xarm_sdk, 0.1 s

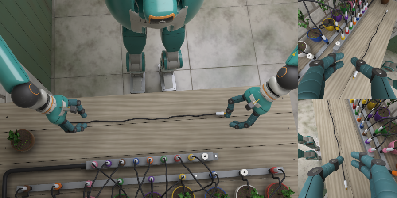R 474 -282 176, 16 48 -86, 97 -22 6, 17, tips 0 -17 146, 12 16 147, -12 16 147. L 507 214 177, 31 -56 -76, -88 -48 0, 16, tips 0 17 145, 12 -16 147, -12 -16 146. Base. Camera 707 -79 1221, -27 2 -96, 8 100 0
right.set_servo_cartesian([473.6, -281.9, 176.2, 176.3, -30.2, 79.1])
right.set_gripper_position(112)
right.move_thumb(0.0, -17.5, 145.5)
right.move_index(11.5, 16.3, 146.6)
right.move_middle(-11.5, 16.1, 146.6)
left.set_servo_cartesian([506.7, 214.5, 176.6, -179.7, -40.1, -61.8])
left.set_gripper_position(106)
left.move_thumb(0.0, 16.8, 145.3)
left.move_index(11.5, -15.9, 146.6)
left.move_middle(-11.5, -16.2, 146.4)
base.move(0.0, 0.0, 0.0)

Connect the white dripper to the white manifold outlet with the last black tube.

right.set_servo_cartesian([465.0, -329.1, 171.3, 179.1, -19.0, 81.9])
right.set_gripper_position(111)
right.move_index(11.5, 16.8, 146.6)
right.move_middle(-11.5, 15.9, 146.6)
left.set_servo_cartesian([475.9, 225.9, 166.4, -179.4, -28.9, -71.4])
left.set_gripper_position(108)
left.move_thumb(0.0, 16.7, 145.4)
left.move_index(11.5, -16.4, 146.8)
left.move_middle(-11.5, -16.0, 146.4)
